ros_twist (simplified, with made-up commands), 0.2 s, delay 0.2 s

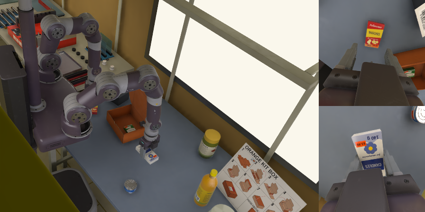R 401 -279 96, 1 -1 -100, -99 -16 -1, 55. L 307 197 97, 1 0 -100, 89 -45 1, 71. Base. Camera -300 -1107 1358, 49 58 -65, 84 -52 17

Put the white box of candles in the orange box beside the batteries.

right_twist: {linear: {x: 0.014, y: 0.160, z: 0.002}, angular: {x: 0.02, y: -0.01, z: 0.70}}
right_gripper: {position: 0.051}
left_twist: {linear: {x: 0.002, y: 0.001, z: -0.001}, angular: {x: 0.00, y: 0.00, z: 0.00}}
left_gripper: {position: 0.071}
cmd_vel: {linear: {x: 0.000, y: 0.000}, angular: {z: 0.00}}
